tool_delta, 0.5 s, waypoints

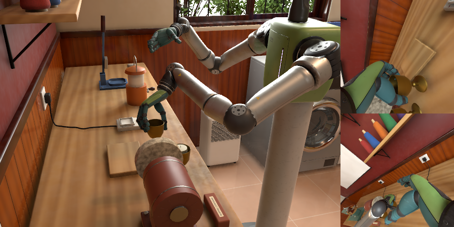R -21 271 1260, 14 23 -96, -99 7 -13, 96, tips 15 -12 123, 21 106 124, 4 106 125, -13 107 122, -28 104 102. L -63 513 963, 12 85 -52, 97 1 23, 55, tips 16 -2 125, 21 -72 125, 4 -71 125, -13 -68 121, -28 -68 109. Camera 642, 0 43 90, 100 0 0

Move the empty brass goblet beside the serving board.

R500500500 L518510510500500502485t497486500i499507498m500505498r500502499l500500500
